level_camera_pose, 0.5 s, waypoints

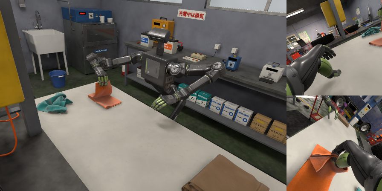R -258 604 1262, 11 99 -9, 71 -14 -69, 0, tips 17 44 122, 23 59 126, 5 56 125, -13 51 121, -27 53 109. L 139 645 1038, -63 77 -11, 62 58 53, 54, tips 15 -12 124, 21 -81 126, 3 -81 126, -13 -82 122, -28 -84 109. Base. Camera 1549, 4 47 88, 100 -8 0
R435651566511599491571486431000t500500500i500500500m500500500r500500500l500500500 L535661510437577489562558553054t500500500i500500500m500500500r500500500l500500500 B500500500

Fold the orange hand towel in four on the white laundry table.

R436651565511599491571486431000t504535478i496474487m499489494 L535661509437577489562558553055
